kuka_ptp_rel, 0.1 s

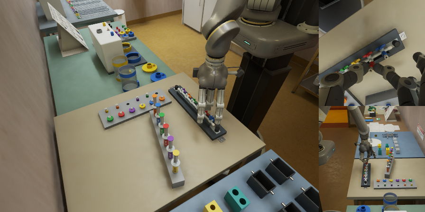R joints -39 26 -9 133 9 24 -53, 395 208 100, 1 4 -100, 44 90 4, 7, tips 0 -17 175, 30 94 176, 0 13 178, -30 94 176. Torso joints 869. Base. Camera 727 634 599, -22 -68 -70, -94 34 -4

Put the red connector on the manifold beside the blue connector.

PTP_REL {A1 0.07, A2 0.32, A3 0.16, A4 -0.06, A5 0.20, A6 -0.34, A7 0.05}
GRIP(0.0)
